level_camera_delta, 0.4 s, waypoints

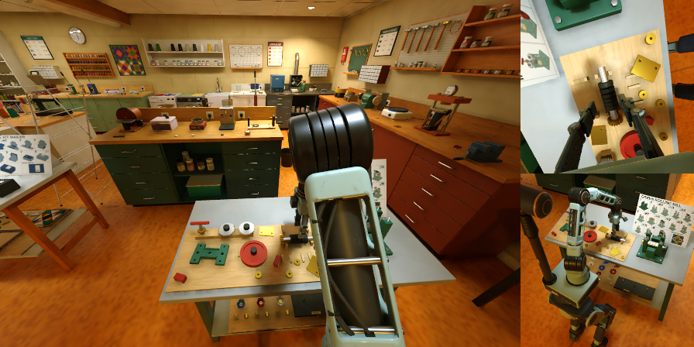R 165 579 490, 0 100 0, 8 0 -100, 52. Base. Camera 678, 0 54 84, 100 0 0

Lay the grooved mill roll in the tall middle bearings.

R499558496500502501500 B500500500
